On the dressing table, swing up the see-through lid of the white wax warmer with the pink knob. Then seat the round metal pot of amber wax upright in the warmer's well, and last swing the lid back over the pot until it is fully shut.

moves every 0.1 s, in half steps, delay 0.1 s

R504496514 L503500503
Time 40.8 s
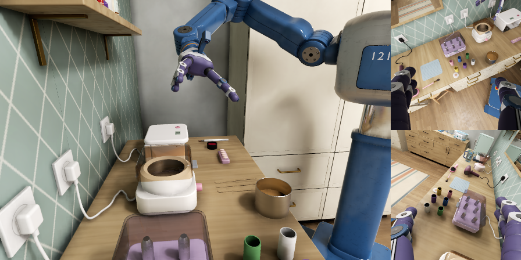C519 R508518381522547414413469461126t500425646i512574647m488574647e544456493 L608475306432572511534518592126t500575645i512426647m488426647e704421365

R499500518505502497500
R501504511506508495500
R503512503509516490500 L503498503
R505522497514524488500
R504532495517534484500
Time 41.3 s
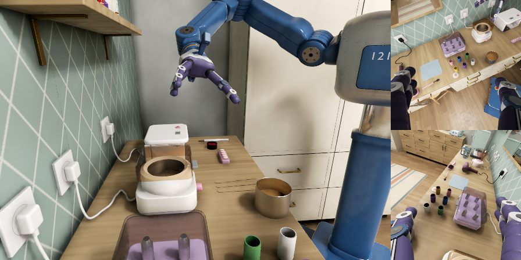C519 R507520380517550415409476467126t500425646i512574647m488574647e544455491 L608475306432572511534518592126t500575645i512426647m488426647e704421365

R503542497521544479500
R501550502523552478500
R500554513525560478500
R500558527523570480500
R501556540521574485500
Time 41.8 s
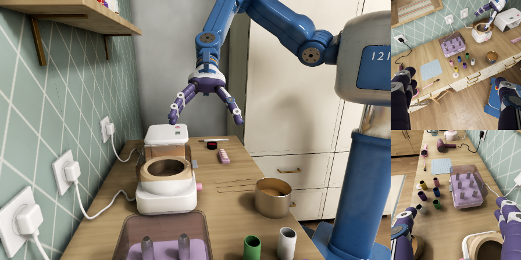C519 R506535377490565425401497511126t500425646i512574647m488574647e546449483 L608475306432572511534518592126t500575645i512426647m488426647e704421365

R502554557523578486500
R504546572522578490500
R504536578517576499500
R504528585512574508500
R505516589509568513500
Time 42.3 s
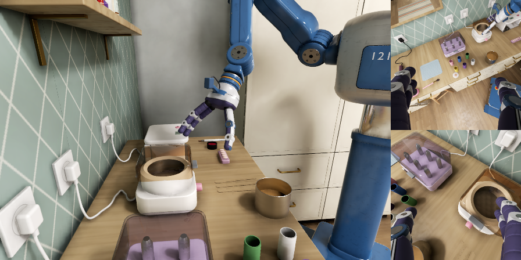C519 R507550392452578460432496573126t500425646i512574647m488574647e550442471 L608475306432572511534518592126t500575645i512426647m488426647e704421365

R505504587507560519500
R506492583504552522500
R506486571502540521500
R506484558503532520500
R503486545502524515500
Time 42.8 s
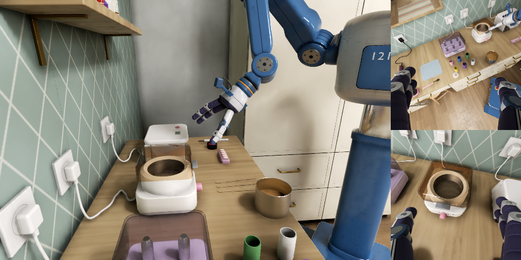C519 R508550413428569492475485596126t500425646i512574647m488574647e555438460 L608475306432572511534518592126t500575645i512426647m488426647e704421365

R502490528500514508500
R502494515
R499496510
hold
hold
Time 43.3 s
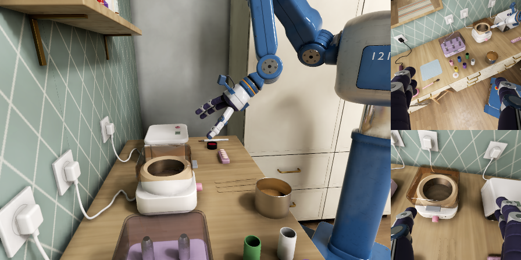C519 R508549418424565498484484598126t500425646i512574647m488574647e556437457 L608475306432572511534518592126t500575645i512426647m488426647e704421365

hold
hold
hold
R501496511
hold
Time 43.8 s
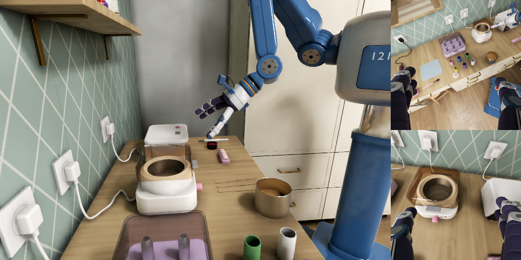C519 R508549418424565498484484598126t500425646i512574647m488574647e556437457 L608475306432572511534517592126t500575645i512426647m488426647e704421365

hold
hold
R500504508
R495530511
R490560512
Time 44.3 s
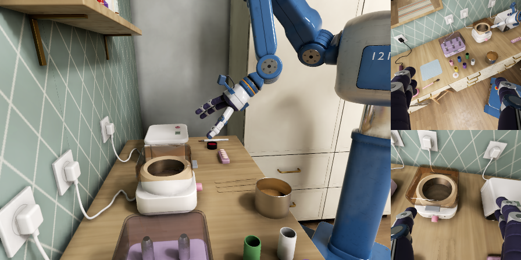C519 R508549418424565498484485598126t500425646i512574647m488574647e556437458 L608475306432572511534518592126t500575645i512426647m488426647e704421365

R487582515502500501500
R485592514
R483590514
R480576513499500502500
R472546510
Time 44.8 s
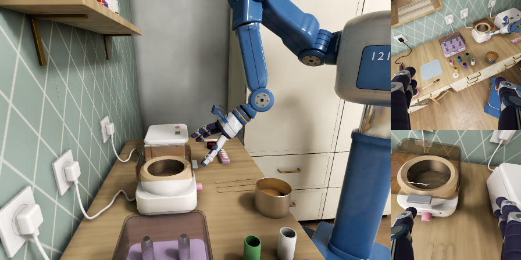C519 R504572420423564499484484597126t500425646i512574647m488574647e545455447 L608475306432572511534517592126t500575645i512426647m488426647e704421365

R466518509
R477484506
R490458505500502500500
R494434507499504498500
R489418507497508497500
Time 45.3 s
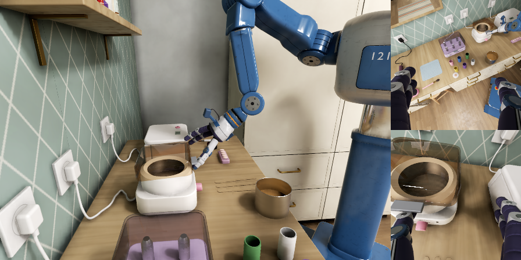C519 R498571420423564499485484598126t500425646i512574647m488574647e541458450 L608475306432572511534517592126t500575645i512426647m488426647e704421365

R476406510495512496500
R464400508493514494500
R450406506493514494500
R436412504493514496500
R424426502493514496500
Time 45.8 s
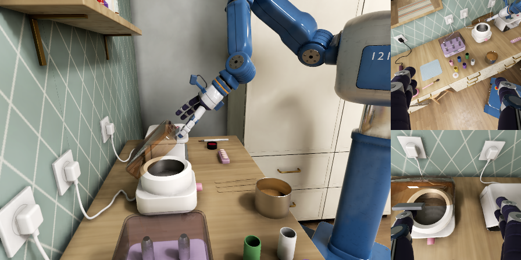C519 R488547420427568503495490599126t500425646i512574647m488574647e547446472 L608475306432572511534518592126t500575645i512426647m488426647e704421365

R414440501493514494500
R404456500493514494500
R402472500495514496500
R406490501495514496500
R412504501495512496500
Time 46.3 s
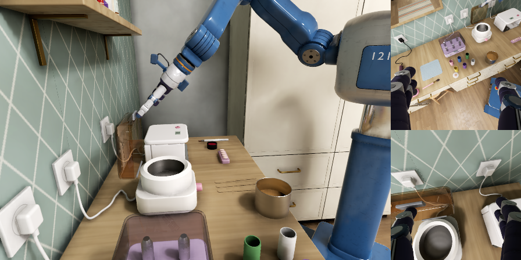C519 R463535418432573508508496600126t500425646i512574647m488574647e548444471 L608475306432572511534518592126t500575645i512426647m488426647e704421365

R433512501494508498500
R455514503496506499500
R481510507
hold
R507500511
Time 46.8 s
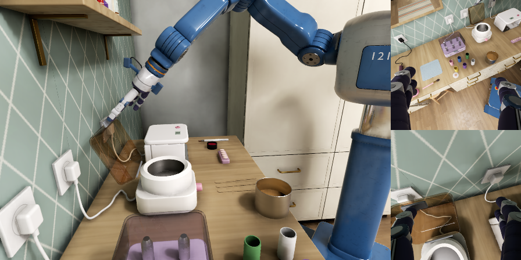C519 R448537416434575509513500599126t500425646i512574647m488574647e543451460 L608475306432572511534518592126t500575645i512426647m488426647e704421365

hold
hold
hold
R505500510
hold
hold
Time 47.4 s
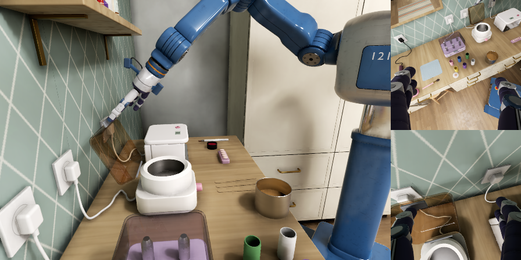C519 R448538417434574509513500599126t500425646i512574647m488574647e543451460 L608475306432572511534517592126t500575645i512426647m488426647e704421365

R536502513501496498500t500505500i500495500m500495500
R569506514501488498500
R590508514501480498500t500505500i500496500m500496500
R603510510501474498500t500504500i500496500m500496500
R604516502501470496500i500496500m500496500
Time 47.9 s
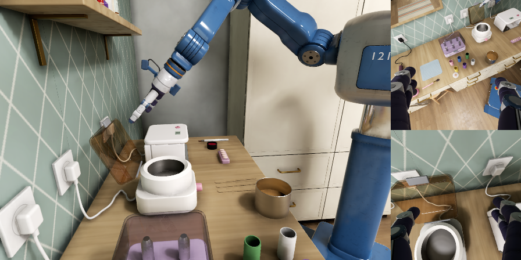C519 R463539416434575501501500600120t500431646i512568647m488568647e545448470 L608475306432572511534517592126t500575645i512426647m488426647e704421365

R602524495504466495500t500503500
R595528491504464495500t500502500i500498500m500498500
R588528491504464495500t500511503i500492502m500492502
R586526490504462495500t500502500i500498500m500498500
R584524490501464496500t500508501i500493501m500493501
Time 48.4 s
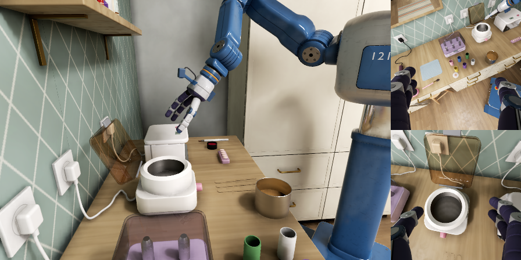C519 R489545411439577481468498595105t500439647i512561648m488561648e547449486 L608475306432572511534517592126t500575645i512426647m488426647e704421365

R584526490501464496500t500495498i500504499m500504499
R583526489503464497500
R581524489503464497500
R581522487502462494500i500502499m500502499
R583522487502462494500
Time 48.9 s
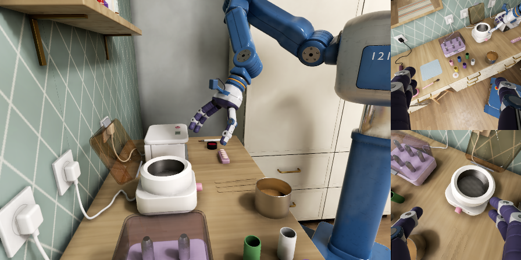C519 R512553404451579463437497578112t500435646i512564647m488564647e545453491 L608475306432572511534517592126t500575645i512426647m488426647e704421365

R581524489501464496500
R579526486501462496500
R577526486501462496500
R570528488501464496500
R569532487501462496500
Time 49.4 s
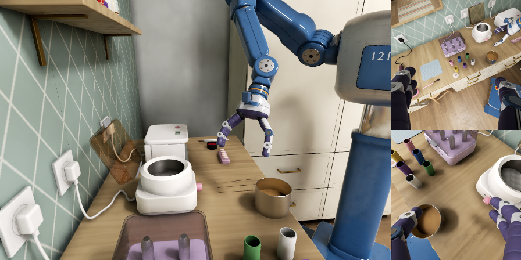C519 R535561397469581450414498551112t500435645i512564647m488564647e546448478 L608475306432572511534518592126t500575645i512426647m488426647e704421365

R564536488501462498500
R559536491501462498500
R548530492501468498500
R533520495501478498500
R516508501
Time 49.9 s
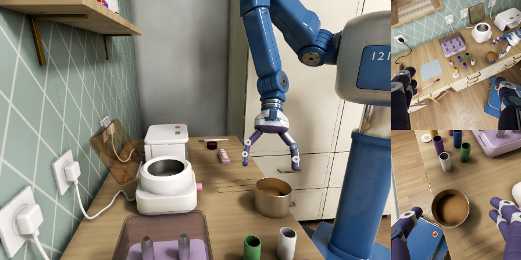C519 R552571392488583446402499521112t500435645i512564647m488564647e549445453 L608475306432572511534518592126t500575645i512426647m488426647e704421365

hold
R500498508498498499500
hold
hold
hold
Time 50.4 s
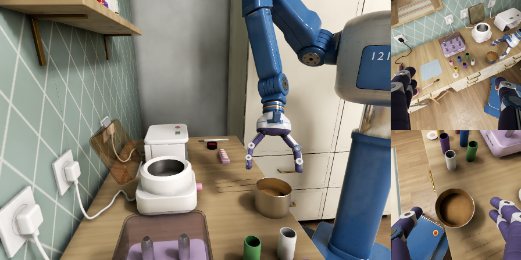C519 R553572392490583445402499517112t500435645i512564647m488564647e550446448 L608475306432572511534518592126t500575645i512426647m488426647e704421365

R500496508
R499508504t500501500i500499500m500499500
R500528492
R500544485
R503552489
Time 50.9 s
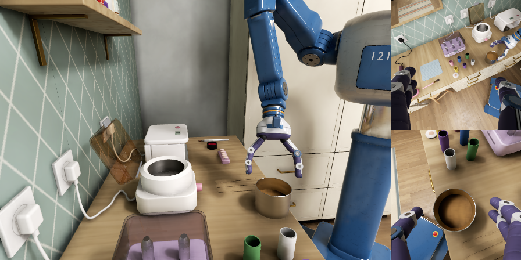C519 R553576390490583445402500517111t500435645i512563647m488563647e551447442 L608475306432572511534518592126t500575645i512426647m488426647e704421365

R504550495t500512500i500488500m500488500
R501538502
R502524507i500488500m500488500
R502510507t500505500i500495500m500495500
Rt500497501
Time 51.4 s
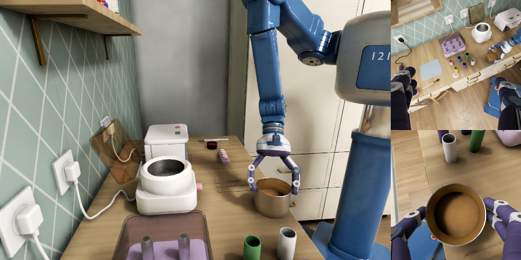C519 R553587388490583445402500517089t500446645i512552647m488552647e551457429 L608475306432572511534518592126t500575645i512426647m488426647e704421365

Rt500508502i500490501m500489501
Rt500521501i500482500m500481500
Rt500525499i500481499m500481499
Rt500528498i500477498m500477498
R501488502t500528497i500478498m500478498
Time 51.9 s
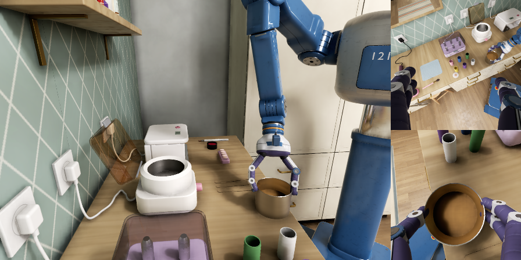C519 R553587388490583445402500518085t500446647i512549647m488549647e551458429 L608475306432572511534518592126t500575645i512426647m488426647e704421365

R501468504500502500500t500525497i500480498m500480498
R498444506500506500500t500522499i500482499m500482499
R491422510498508499500t500519499i500484499m500484499
R473416515498514499500t500516500i500487499m500487499
R446422519500524500500t500513500i500489499m500489499
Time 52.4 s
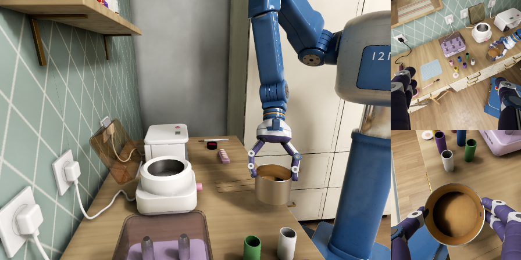C519 R551574388487583445403500522086t500445646i512548647m488548647e554447437 L608475305432572511534517592126t500575645i512426647m488426647e704421365

R422432523500532500500t500511501i500491500m500491500
R409442525499536502500t500510501i500492500m500492500
R402448527499538502500t500509500i500494500m500493500
R402452527500538500500t500508500m500494500
R402458527500540500500
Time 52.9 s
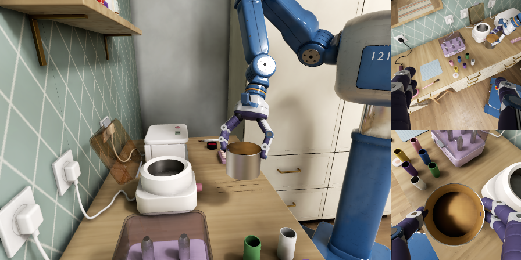C519 R529558392472583452414500551087t500444645i512548647m488549647e550442467 L608475306432572511534517592126t500575645i512426647m488426647e704421365

R402466527499540502500t500510501m500493500
R405474524501538502500
R405484524502540501500
R412494524502540501500
R413498526502540501500t500512500i500492500m500492500
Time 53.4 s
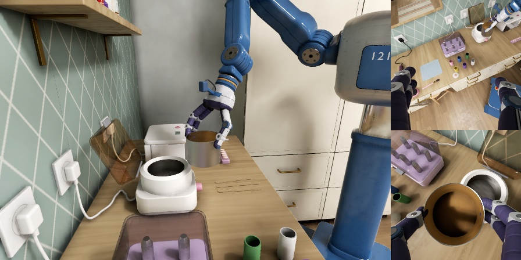C519 R503552397457583465437501578087t500444646i512549647m488549647e549444475 L608475306432572511534518592126t500575645i512426647m488426647e704421365

R417500527502538501500
R419502526501536502500
R435508522501530502500t500510501
R457518517502518501500
R477518514502510501500
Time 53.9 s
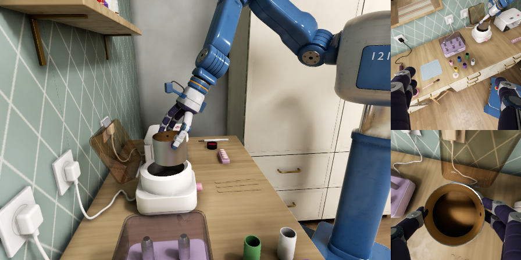C519 R481554401448583480464500593087t500445645i512549647m488549647e546447466 L608475306432572511534518592126t500575645i512426647m488426647e704421365

R494510513
hold
Rt500512500
hold
hold
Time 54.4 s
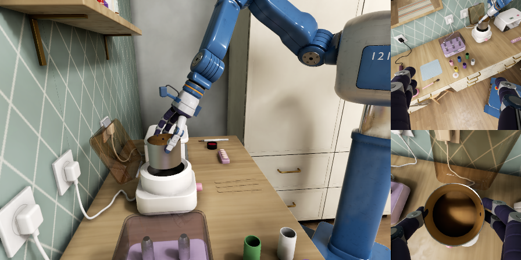C519 R478556402448583482467499594086t500445645i512549647m488549647e545449463 L608475306432572511534518592126t500575645i512426647m488426647e704421365

Rt500510501
R506498508
hold
R508498509
hold
Rt500512500
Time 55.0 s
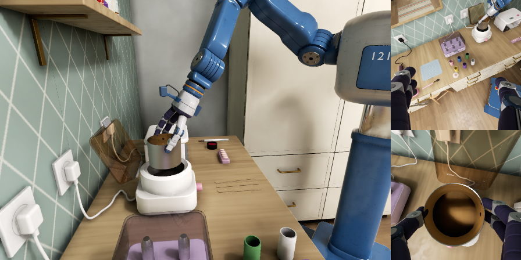C519 R479556401448583482467499594087t500445646i512549647m488549647e545449463 L608475306432572511534518592126t500575645i512426647m488426647e704421365

R505502510
R505514512
R504528514t500510500
R504540514
R505544512
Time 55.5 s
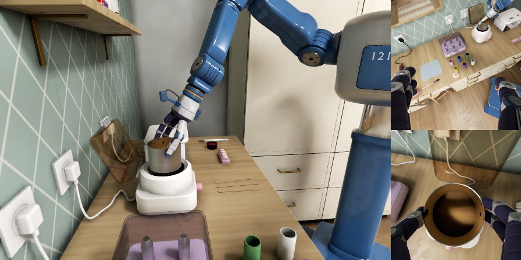C519 R478560402448583482467499594087t500445645i512549647m488549647e544450462 L608475306432572511534518592126t500575645i512426647m488426647e704421365

R505542510
R506536508
R508526509
R508518509t500507501i500495500m500495500
R507510511t500502500i500498500m500498500
